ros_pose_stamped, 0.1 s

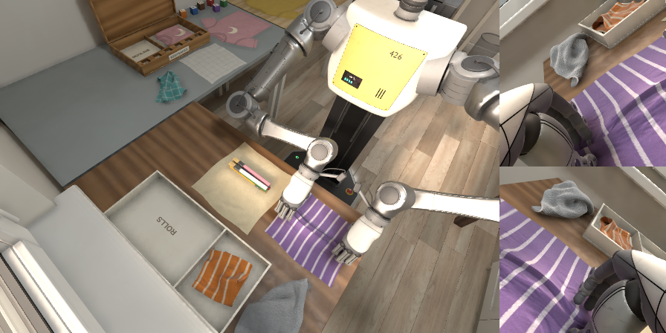R 543 46 16, 2 0 -100, 100 0 2, 30, tips 15 28 134, 25 74 135, 6 75 135, -11 73 131. L 541 234 15, 2 0 -100, -100 0 -2, 20, tips 16 -36 133, 25 -71 135, 6 -74 135, -11 -70 131. Base. Camera 921 121 774, -46 -32 -83, -64 77 6
right_pose: {position: {x: 0.5426, y: 0.0465, z: 0.0165}, orientation: {x: 0.706, y: 0.708, z: 0.006, w: 0.008}}
right_gripper: {position: 0.0304}
right_thumb: {thumb_x: 0.0148, thumb_y: 0.0278, thumb_z: 0.1337}
right_index: {index_x: 0.0248, index_y: 0.0736, index_z: 0.1351}
right_middle: {middle_x: 0.0064, middle_y: 0.0750, middle_z: 0.1349}
right_ring: {ring_x: -0.0111, ring_y: 0.0728, ring_z: 0.1311}
left_pose: {position: {x: 0.5415, y: 0.2336, z: 0.0153}, orientation: {x: -0.708, y: 0.706, z: -0.009, w: 0.007}}
left_gripper: {position: 0.0202}
left_thumb: {thumb_x: 0.0163, thumb_y: -0.0359, thumb_z: 0.1327}
left_index: {index_x: 0.0245, index_y: -0.0706, index_z: 0.1347}
left_middle: {middle_x: 0.0063, middle_y: -0.0740, middle_z: 0.1346}
left_ring: {ring_x: -0.0114, ring_y: -0.0703, ring_z: 0.1313}
base: {forward: 0.0000, left: 0.0000, turn_left: 0.000}

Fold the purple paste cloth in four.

right_pose: {position: {x: 0.5433, y: 0.0466, z: 0.0135}, orientation: {x: 0.706, y: 0.708, z: 0.011, w: 0.011}}
right_gripper: {position: 0.0039}
right_thumb: {thumb_x: 0.0169, thumb_y: 0.0487, thumb_z: 0.1277}
right_index: {index_x: 0.0238, index_y: 0.0626, index_z: 0.1321}
right_middle: {middle_x: 0.0064, middle_y: 0.0690, middle_z: 0.1329}
right_ring: {ring_x: -0.0111, ring_y: 0.0704, ring_z: 0.1311}
left_pose: {position: {x: 0.5420, y: 0.2336, z: 0.0131}, orientation: {x: -0.708, y: 0.706, z: -0.009, w: 0.006}}
left_gripper: {position: 0.0000}
left_thumb: {thumb_x: 0.0173, thumb_y: -0.0519, thumb_z: 0.1277}
left_index: {index_x: 0.0235, index_y: -0.0616, index_z: 0.1327}
left_middle: {middle_x: 0.0063, middle_y: -0.0690, middle_z: 0.1336}
left_ring: {ring_x: -0.0114, ring_y: -0.0683, ring_z: 0.1313}
